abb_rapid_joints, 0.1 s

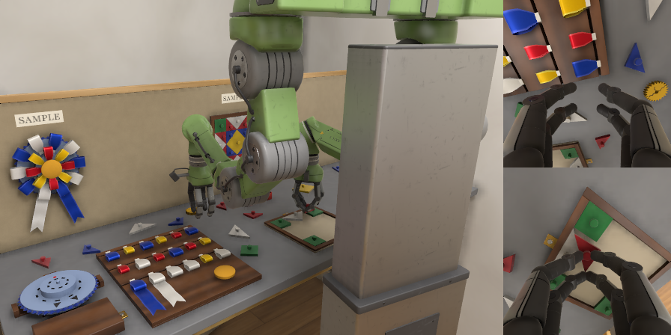R joints -12 -39 79 59 137 123 -79, 411 -127 917, 0 0 -100, -66 -75 0, 8, tips 18 -12 146, 18 12 146, -18 4 146, -18 -7 146. L joints 3 -14 53 71 125 142 -60, 471 216 939, -1 -1 -100, 100 -2 -1, 32, tips 19 24 146, 18 -24 147, -18 -23 147, -18 24 146. Torso joints 806. Base. Camera -634 553 1452, 86 -40 -31, -41 -91 0
T_ROB_R: MoveAbsJ [-12.1,-38.9,79.1,59.0,137.2,123.1,-79.2], vmax, fine, tool0;
T_ROB_R: g_MoveTo 8.2;
T_ROB_R: Set_thumb [18.5,-11.8,145.9];
T_ROB_R: Set_index [18.4,12.5,145.7];
T_ROB_R: Set_middle [-18.4,3.5,146.2];
T_ROB_R: Set_ring [-18.4,-7.3,146.0];
T_ROB_L: MoveAbsJ [3.1,-14.5,53.5,70.9,124.8,142.5,-59.7], vmax, fine, tool0;
T_ROB_L: g_MoveTo 31.6;
T_ROB_L: Set_thumb [18.8,23.8,146.5];
T_ROB_L: Set_index [18.4,-23.8,146.6];
T_ROB_L: Set_middle [-18.4,-23.5,146.8];
T_ROB_L: Set_ring [-18.4,23.8,146.5];
Set_torso [805.5];
Set_base [0.0,0.0,0.0];

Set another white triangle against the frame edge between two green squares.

T_ROB_R: MoveAbsJ [-12.1,-38.9,79.1,58.9,137.1,123.1,-79.4], vmax, fine, tool0;
T_ROB_R: g_MoveTo 0.0;
T_ROB_R: Set_thumb [18.5,-2.2,141.5];
T_ROB_R: Set_index [18.4,-2.4,139.4];
T_ROB_R: Set_middle [-18.4,-12.1,137.9];
T_ROB_R: Set_ring [-18.4,8.1,138.6];
T_ROB_L: MoveAbsJ [9.5,-6.2,50.8,63.3,128.2,137.1,-70.3], vmax, fine, tool0;
T_ROB_L: g_MoveTo 31.7;
T_ROB_L: Set_thumb [18.8,23.8,146.4];
T_ROB_L: Set_index [18.4,-24.2,146.2];
T_ROB_L: Set_middle [-18.4,-23.6,146.7];
T_ROB_L: Set_ring [-18.4,23.2,146.6];
Set_base [0.1,0.0,0.0];
